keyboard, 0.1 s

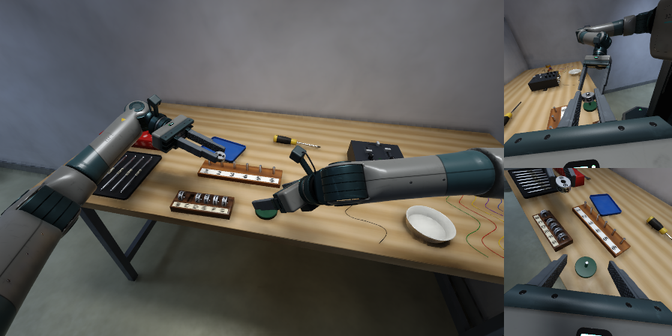R 57 471 446, -42 71 56, 80 0 60, 100. L -97 374 516, 89 25 -38, -38 -3 -92, 31. Camera 555, 0 64 77, 100 0 0

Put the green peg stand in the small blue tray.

R> d1 f3 s1 q1 L> d5 s1 k1 l3 x13
